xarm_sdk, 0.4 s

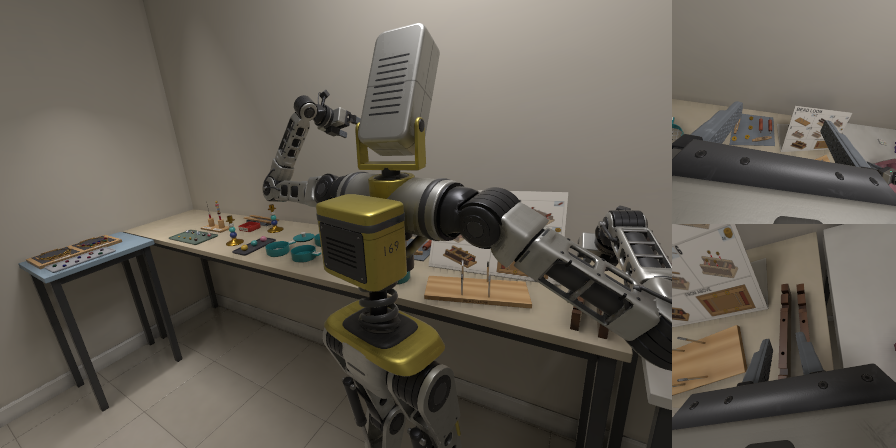R 471 -296 149, 59 31 -74, 39 -92 -8, 34. L 298 384 525, 90 -4 -43, 4 -98 18, 110. Base. Camera -535 -520 592, 58 75 -31, 76 -64 -11
right.set_servo_cartesian([470.8, -295.8, 148.5, -174.2, -41.5, 19.4])
right.set_gripper_position(262)
left.set_servo_cartesian([297.6, 384.1, 525.3, 157.0, -62.5, 22.9])
left.set_gripper_position(850)
base.move(0.0, 0.0, 0.0)

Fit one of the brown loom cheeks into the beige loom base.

right.set_servo_cartesian([495.4, -315.5, 87.4, -179.9, -39.2, 16.9])
left.set_servo_cartesian([297.6, 384.3, 524.9, 157.0, -62.5, 22.9])
